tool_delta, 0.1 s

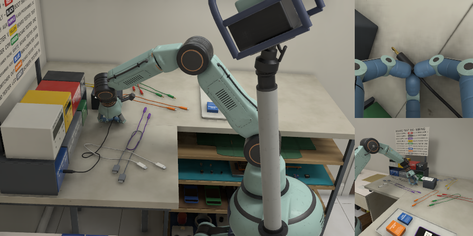R -206 822 1366, 3 84 54, -5 54 -84, 6, tips 0 -13 131, 10 4 132, -9 4 132. Base. Camera 1683, 3 51 86, 100 -6 0

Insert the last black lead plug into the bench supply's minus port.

R500491486500500500494t500502499i494498496m506498496 B500500500
